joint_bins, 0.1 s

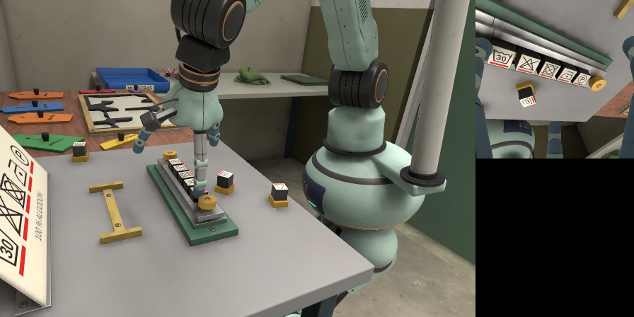R joints -38 23 94 -26 65 126, 416 240 89, 9 -30 -95, 26 -91 31, 142, tips 0 -78 148, 71 41 146, -71 41 146. Torso joints 228. Base. Camera 443 775 323, -20 -90 -39, -98 19 8

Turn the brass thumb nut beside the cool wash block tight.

126 126 132 128 127 131 255 128 128 128 128 128 128 128 128 128 128 128 128 128
